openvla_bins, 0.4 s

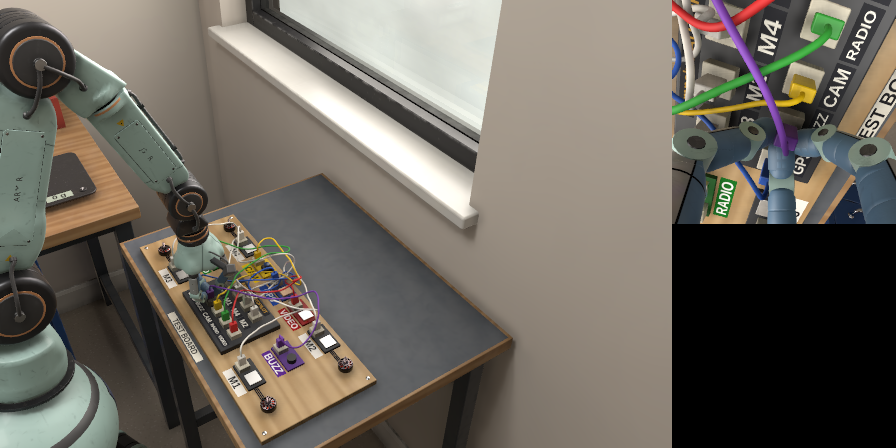R -256 137 1270, 6 75 65, -94 27 -23, 3, tips 0 -13 146, 4 11 144, -5 1 140. Base. Camera 934, 0 -79 -61

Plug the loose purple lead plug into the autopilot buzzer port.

129 127 128 120 134 145 1 128 128 128 128 128 128 128 128 128 128 128 128
